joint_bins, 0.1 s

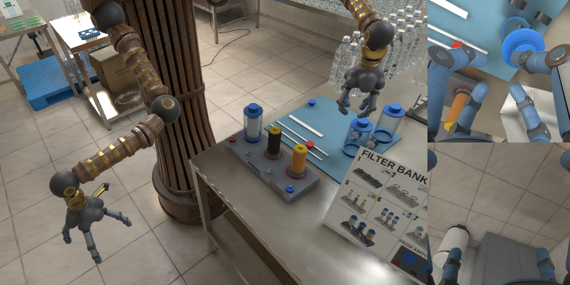R joints -17 58 89 89 -57 -90 -62, 625 -553 -6, 0 0 -100, 99 -17 0, 195, tips 0 -110 179, 109 0 179, 0 109 179, -109 0 179. L joints 58 97 -101 83 99 -80 -74, 745 472 232, -1 -1 -100, 13 99 -1, 52, tips 0 36 179, 35 0 179, 0 -36 179, -36 0 179. Torso joints 440. Base. Camera 1322 -324 924, -68 26 -69, 43 90 -8

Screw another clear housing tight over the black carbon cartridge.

128 128 128 128 128 128 128 255 128 128 128 128 128 128 128 128 128 128 128 128 126 125 127 119 128 128 129 68 128 128 128 128 128 128 128 128 128 128 128 128 128 128 128 128
